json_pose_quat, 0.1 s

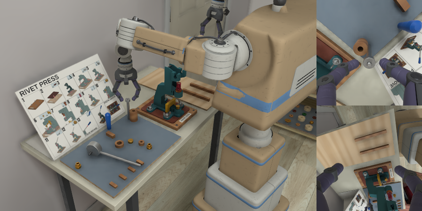R 421 -204 285, 3 17 -98, -99 17 0, 89, tips 0 -53 146, 0 53 146. L 488 247 123, 0 0 -100, 58 82 0, 35, tips 0 26 146, 0 -25 147. Base. Camera -429 935 853, 60 -57 -56, -69 -72 0
{"right": {"position": [0.421, -0.204, 0.285], "rotation": [0.067, -0.643, 0.761, 0.057], "gripper": 0.089, "thumb": [0.000, -0.053, 0.146], "index": [0.000, 0.053, 0.146]}, "left": {"position": [0.488, 0.247, 0.123], "rotation": [0.000, 0.303, 0.953, -0.001], "gripper": 0.035, "thumb": [0.000, 0.026, 0.146], "index": [0.000, -0.025, 0.147]}, "base": [0.000, 0.000, 0.000]}

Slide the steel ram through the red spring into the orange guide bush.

{"right": {"position": [0.421, -0.204, 0.286], "gripper": 0.090}, "left": {"position": [0.488, 0.247, 0.119], "rotation": [0.001, 0.302, 0.953, 0.001]}}
